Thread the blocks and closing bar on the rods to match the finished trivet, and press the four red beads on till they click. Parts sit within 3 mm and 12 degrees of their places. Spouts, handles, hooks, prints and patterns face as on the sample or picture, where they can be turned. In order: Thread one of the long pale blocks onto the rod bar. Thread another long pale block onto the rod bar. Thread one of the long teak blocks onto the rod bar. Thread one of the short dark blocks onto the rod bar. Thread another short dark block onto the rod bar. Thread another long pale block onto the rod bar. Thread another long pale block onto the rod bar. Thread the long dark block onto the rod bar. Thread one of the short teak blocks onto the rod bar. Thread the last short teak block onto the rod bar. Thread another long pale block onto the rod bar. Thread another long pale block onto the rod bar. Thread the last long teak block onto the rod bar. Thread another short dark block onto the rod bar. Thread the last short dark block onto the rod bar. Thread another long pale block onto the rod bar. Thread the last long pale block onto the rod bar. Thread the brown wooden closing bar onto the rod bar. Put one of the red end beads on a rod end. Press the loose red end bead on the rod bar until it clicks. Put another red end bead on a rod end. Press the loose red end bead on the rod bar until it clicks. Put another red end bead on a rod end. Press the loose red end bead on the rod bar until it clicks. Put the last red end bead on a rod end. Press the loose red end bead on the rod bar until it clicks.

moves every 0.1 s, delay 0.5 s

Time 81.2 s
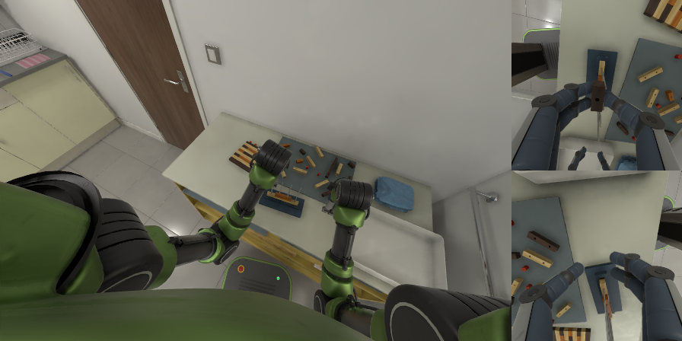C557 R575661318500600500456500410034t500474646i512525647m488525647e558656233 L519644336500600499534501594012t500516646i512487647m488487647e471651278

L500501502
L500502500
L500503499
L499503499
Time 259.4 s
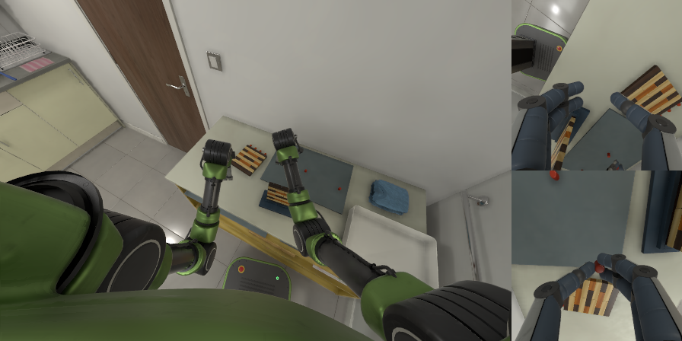C557 R533668374500600502468502405003t500490645i512509647m488510647e547645278 L470661354500600500494500600035t500527645i512475646m488475647e454656269

R504490442
R502497456
R501501474
hold
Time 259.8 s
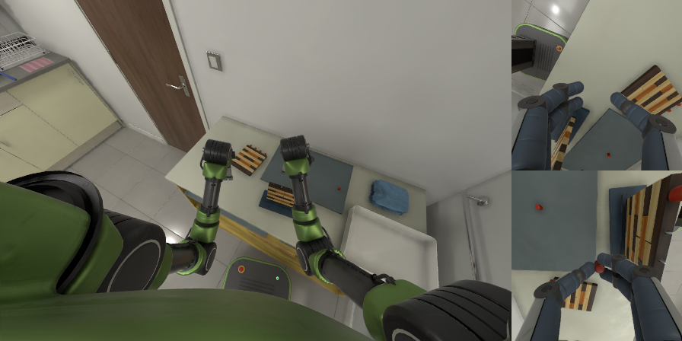C557 R537655351500600501467501406003t500490645i512509647m488510647e550651266 L470661354500600500494500600035t500527645i512475646m488475647e454656269

hold
Rt500504499m500494498
hold
R500500499
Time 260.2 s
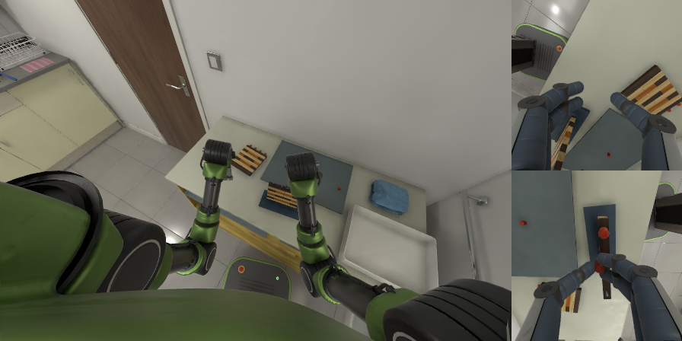C557 R538653334500600501467501406003t500490645i512509647m488510647e552654255 L470661355500600500494500600035t500527645i512475646m488475647e454656269

R500502499498500501500
R499503500496501502500
R499504501496501502500
R499504501
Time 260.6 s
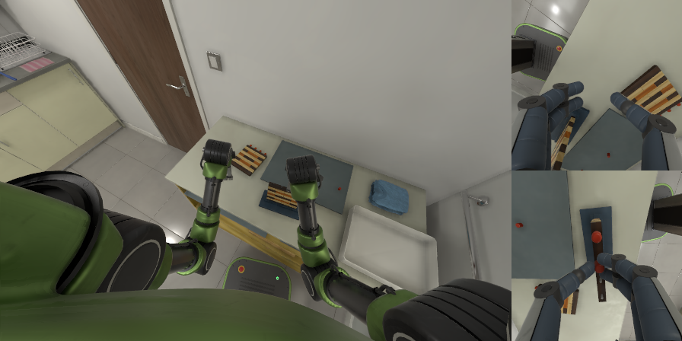C557 R538653333500600500467500406003t500489646i512509647m488510647e552654254 L470661354500600500494500600035t500527645i512475646m488475647e454656269

R500505499
R500504498
R500504498
R500504499
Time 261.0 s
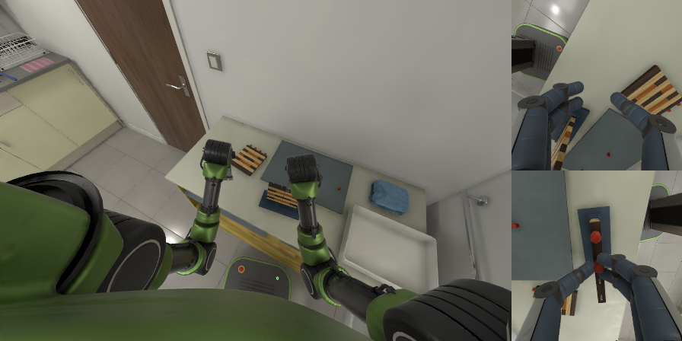C557 R538655334498600497466496406003t500489646i512509647m488510647e552654256 L470661354500600500494500600035t500527645i512475646m488475647e454656269

hold
hold
R500500499
hold
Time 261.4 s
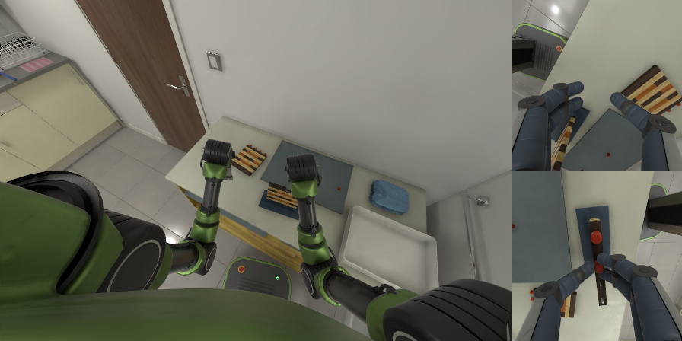C557 R538656334498600496466496406003t500489646i512509647m488510647e552654255 L470661354500600500494500600035t500527645i512475646m488475647e454656269

hold
Rt500503499i500499500m500497499
Rt500499500i500499500m500499500
Rt500498500i500501500m500502500
Rt500497500i500503500m500503500
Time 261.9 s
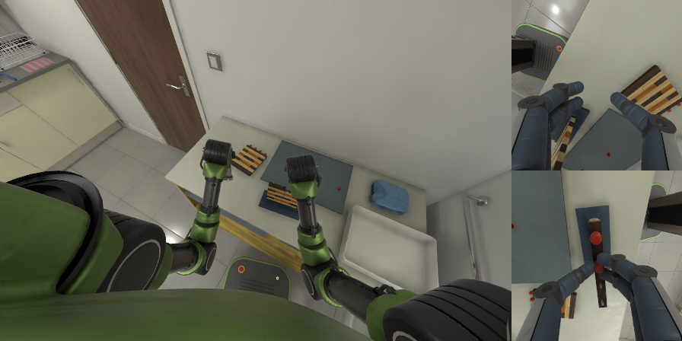C557 R538657334498600496466496406003t500489646i512509647m488510647e553654254 L470661354500600500494500600035t500527645i512475646m488475647e454656269

Rt500496500i500504500m500504500
Rt500493500i500509500m500508500
Rt500490499i500513499m500511499
Rt500493499i500509499m500508499
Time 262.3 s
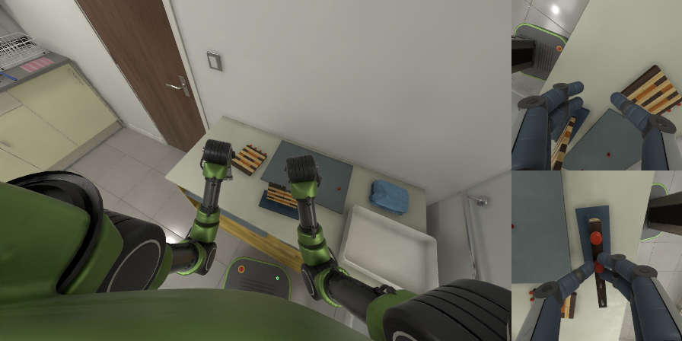C557 R538657334498600496466496406004t500488646i512509647m488510647e553654254 L470661354500600500494500600035t500527645i512475646m488475647e454656269

Ri500504500
Rt500499500
R500497498
R500491497
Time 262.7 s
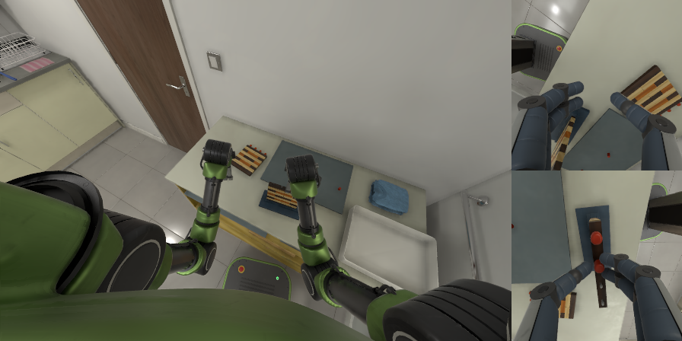C557 R538657334498600496466496406016t500482646i512516647m488516647e553654254 L470661354500600500494500600035t500527645i512475646m488475647e454656269

R498487493501500499500
R496485487502500499500
R494489483503499498500
R494495482
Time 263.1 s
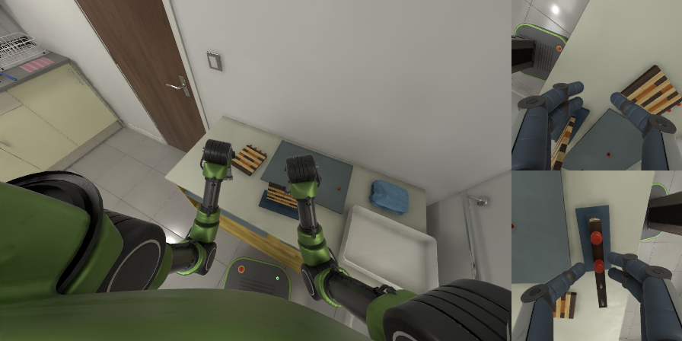C557 R538657334498600496466496406028t500477645i512522647m488522646e553654254 L470661354500600500494500600035t500527645i512475646m488475647e454656269

R496503486502500499500
R498508492
R499511497
R500512499
